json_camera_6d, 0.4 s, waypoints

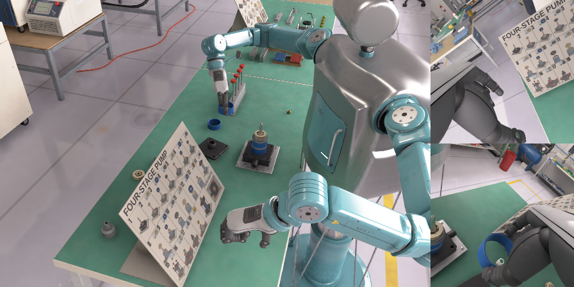R 38 -134 1405, 16 78 61, -2 62 -78, 33, tips 15 15 124, 15 82 125, 6 44 63. L 62 209 829, 2 70 72, 99 8 -10, 44, tips 15 -6 124, 15 -87 125, 6 -44 74. Base. Camera 1783, 0 -79 -62
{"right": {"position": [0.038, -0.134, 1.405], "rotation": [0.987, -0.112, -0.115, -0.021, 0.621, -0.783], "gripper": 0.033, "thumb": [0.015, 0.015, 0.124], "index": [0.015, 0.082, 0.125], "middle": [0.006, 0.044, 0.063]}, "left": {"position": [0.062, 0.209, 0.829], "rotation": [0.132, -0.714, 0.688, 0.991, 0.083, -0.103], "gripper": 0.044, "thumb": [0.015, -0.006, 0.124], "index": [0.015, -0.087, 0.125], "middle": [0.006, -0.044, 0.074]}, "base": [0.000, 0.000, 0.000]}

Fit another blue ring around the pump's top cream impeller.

{"right": {"position": [0.171, -0.100, 1.402], "rotation": [0.941, -0.314, 0.127, 0.298, 0.586, -0.753], "gripper": 0.018, "thumb": [0.016, 0.032, 0.122], "index": [0.016, 0.066, 0.124], "middle": [0.006, 0.044, 0.064]}, "left": {"position": [0.062, 0.209, 0.829], "rotation": [0.131, -0.713, 0.688, 0.991, 0.083, -0.103], "gripper": 0.044, "thumb": [0.015, -0.006, 0.124], "index": [0.015, -0.087, 0.125], "middle": [0.006, -0.043, 0.074]}, "base": [0.000, 0.000, 0.000]}
